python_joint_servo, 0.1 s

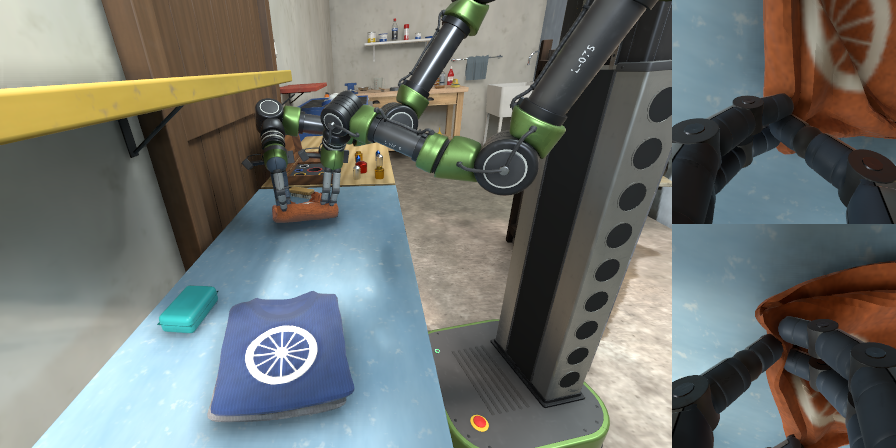R joints 5 26 77 54 -103 99, 614 -149 76, -4 22 -98, 0 -98 -22, 0, tips 0 -9 146, 12 5 147, -12 5 147. L joints -38 17 93 25 -78 126, 499 -148 76, 18 0 -98, 0 -100 0, 0, tips 0 0 143, 12 -3 146, -12 -8 146. Torso joints 618. Base. Camera 596 661 389, -13 -89 -43, -98 17 -6
right.servo_j([0.082, 0.455, 1.343, 0.941, -1.795, 1.728])
right.gripper.move(0.000)
right.move_thumb(0.000, -0.009, 0.146)
right.move_index(0.012, 0.005, 0.147)
right.move_middle(-0.012, 0.005, 0.147)
left.servo_j([-0.668, 0.297, 1.630, 0.445, -1.357, 2.206])
left.gripper.move(0.000)
left.move_thumb(0.000, 0.000, 0.143)
left.move_index(0.012, -0.003, 0.146)
left.move_middle(-0.012, -0.008, 0.146)
torso.move(0.618)
base.move(0.000, 0.000, 0.000)

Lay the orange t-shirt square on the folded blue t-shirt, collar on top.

right.servo_j([0.085, 0.461, 1.336, 0.986, -1.780, 1.742])
right.move_thumb(0.000, 0.017, 0.131)
right.move_index(0.012, -0.014, 0.137)
right.move_middle(-0.012, -0.015, 0.137)
left.servo_j([-0.647, 0.294, 1.653, 0.461, -1.391, 2.188])
left.move_thumb(0.000, -0.018, 0.132)
left.move_index(0.012, 0.013, 0.137)
left.move_middle(-0.012, 0.010, 0.138)
